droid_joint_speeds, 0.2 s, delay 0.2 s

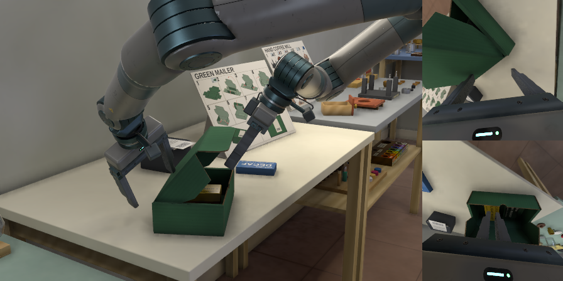R joints 49 16 -79 118 21 -99 76, 543 27 901, 53 9 -84, -18 98 -1, 14. L joints 80 38 -111 78 121 -37 -2, 691 154 870, 10 -56 -82, 40 78 -49, 108. Torso joints 804. Base. Camera 130 1098 1278, 38 -88 -27, -92 -39 -2

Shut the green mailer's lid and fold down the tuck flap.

[0.22, -0.27, 0.44, -0.98, 1.35, -0.11, -0.59, 0.89, -0.01, 0.00, 0.00, -0.01, 0.01, 0.00, -0.01, 0.15, 0.001, 0.000, 0.000, 0.00]
